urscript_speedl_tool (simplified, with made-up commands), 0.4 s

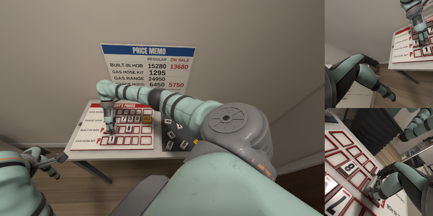R -237 574 355, 0 100 0, 4 0 -100, 36, tips 12 15 104, 18 63 105, 4 64 105. L -325 413 113, 0 100 0, 73 0 -69, 81, tips 13 10 103, 18 -89 104, 3 -90 105. Base. Head -47 47. Camera 631, 4 76 65, 100 -5 0

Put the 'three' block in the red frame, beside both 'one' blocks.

right: speedl(in_tool([0.000, -0.001, 0.009, 0.00, 0.00, 0.00]), a=5)
right: rq_move(190)
right: set_thumb([0.000, 0.001, 0.002])
right: set_index([0.000, 0.000, 0.000])
right: set_middle([0.000, 0.000, 0.000])
left: speedl(in_tool([0.001, 0.001, 0.000, 0.00, 0.00, 0.00]), a=5)
left: rq_move(0)
left: set_thumb([0.000, 0.000, 0.000])
left: set_index([0.000, 0.000, 0.000])
left: set_middle([0.000, 0.000, 0.000])
set_base([0.000, 0.000, 0.000])
set_head([0.00, 0.00])
